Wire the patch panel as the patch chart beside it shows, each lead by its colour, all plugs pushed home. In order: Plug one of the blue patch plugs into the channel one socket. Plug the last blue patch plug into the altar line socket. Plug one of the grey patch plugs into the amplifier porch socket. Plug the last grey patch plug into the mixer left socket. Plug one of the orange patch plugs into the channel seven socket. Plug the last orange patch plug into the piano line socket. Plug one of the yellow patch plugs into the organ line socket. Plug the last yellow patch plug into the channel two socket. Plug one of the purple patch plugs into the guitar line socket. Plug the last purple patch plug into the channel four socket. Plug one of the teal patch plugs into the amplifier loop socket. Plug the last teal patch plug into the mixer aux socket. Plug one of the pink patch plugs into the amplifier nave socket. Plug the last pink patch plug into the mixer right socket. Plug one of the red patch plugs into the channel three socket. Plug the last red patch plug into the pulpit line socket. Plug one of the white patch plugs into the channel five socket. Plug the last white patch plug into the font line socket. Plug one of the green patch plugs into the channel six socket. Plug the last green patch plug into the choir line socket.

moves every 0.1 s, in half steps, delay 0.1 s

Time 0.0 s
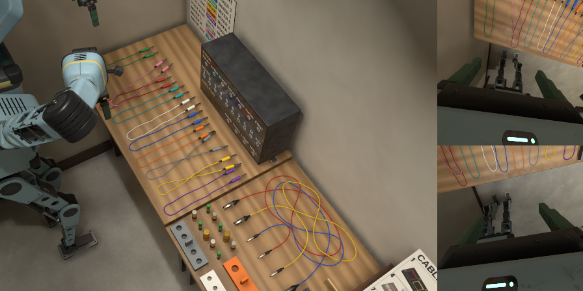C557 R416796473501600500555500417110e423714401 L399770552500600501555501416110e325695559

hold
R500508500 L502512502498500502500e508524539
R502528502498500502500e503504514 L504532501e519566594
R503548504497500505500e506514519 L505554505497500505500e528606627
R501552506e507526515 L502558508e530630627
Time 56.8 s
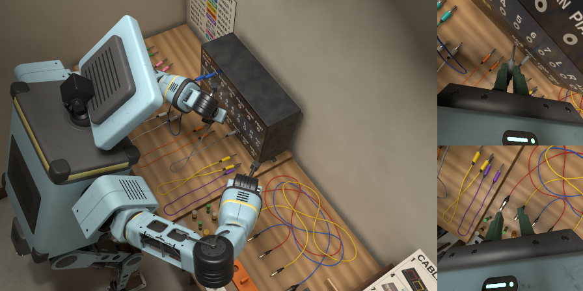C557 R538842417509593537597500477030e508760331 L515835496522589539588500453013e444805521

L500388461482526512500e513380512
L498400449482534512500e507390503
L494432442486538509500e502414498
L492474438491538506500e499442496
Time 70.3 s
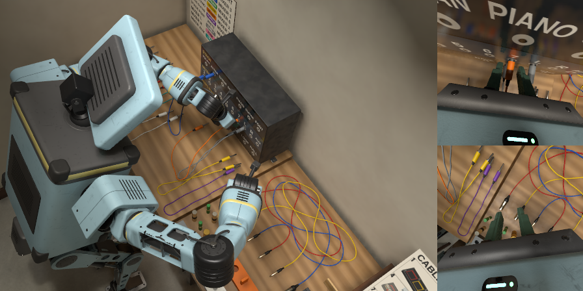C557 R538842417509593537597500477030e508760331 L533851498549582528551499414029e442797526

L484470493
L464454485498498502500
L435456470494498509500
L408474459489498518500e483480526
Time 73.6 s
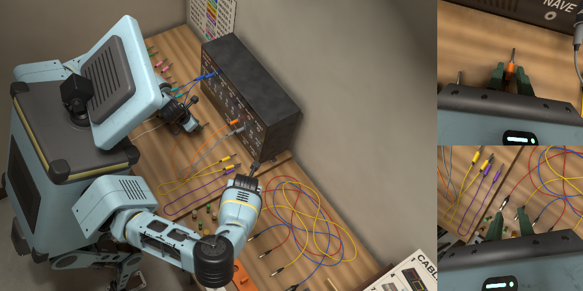C557 R538842417509593537597500477030e508760331 L499878512549582529551500414026e417810546

L500512500
L500512500
L500512500
L500512500
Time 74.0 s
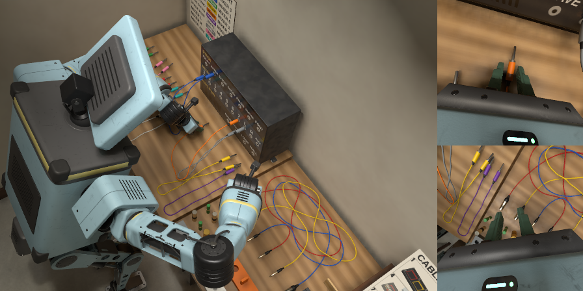C557 R538842417509593537597500477030e508760331 L499881512549582529551500414026e417812545

L500500500
hold
hold
hold
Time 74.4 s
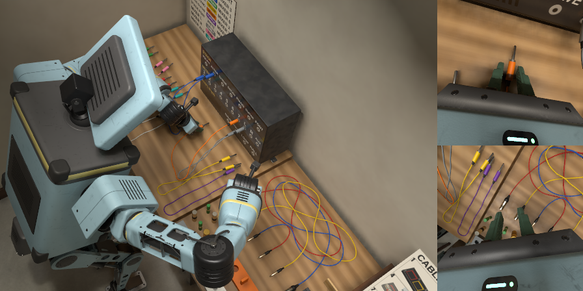C557 R538842417509593537597500477030e508760331 L499881512549582529551500414026e417812546

hold
hold
L500500500500500500474
hold
hold
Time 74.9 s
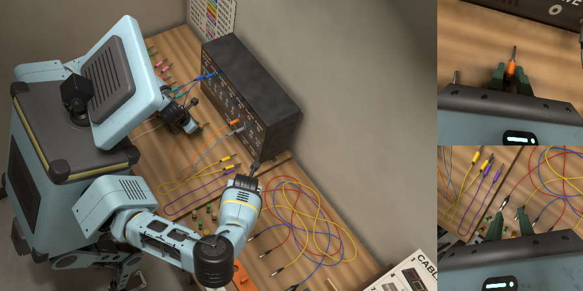C557 R538842417509593537597500477030e508760331 L499881512549582529551500414017e417812545

hold
hold
hold
L500474500
L500444500
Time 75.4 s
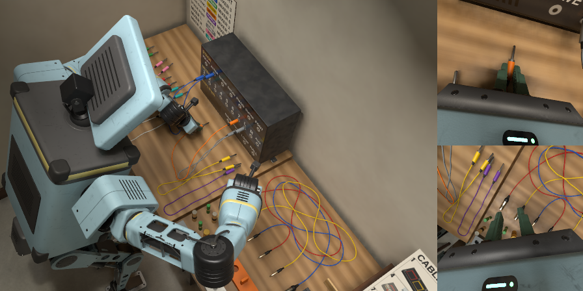C557 R538842417509593537597500477030e508760331 L499879512549582529551500414012e417811546

L499420496e501456514
L492410489499500504500e503450514
L479404476496500509500e504446511
L465404460491500514500e509448504
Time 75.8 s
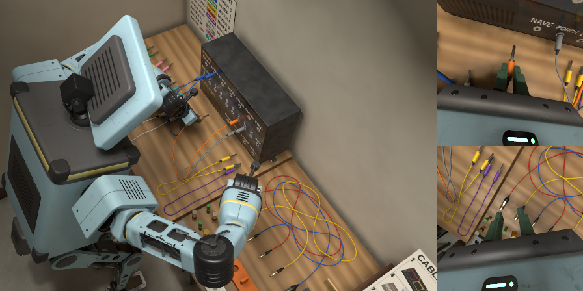C557 R538842417509593537597500477030e508760331 L498863511548583528551500414012e417804548

L458406445489498518500e516448499
L458408435488498521500e528448488
L475406427489500516500
L496406429494500511500
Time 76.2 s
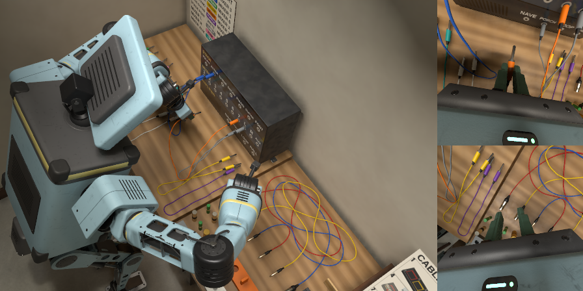C557 R538842417509593537597500477030e508760331 L489843499537590522552500414012e420793548

L510418439497498507500
L522430449
L542434455501500496500
L557434460506500491500e545456450
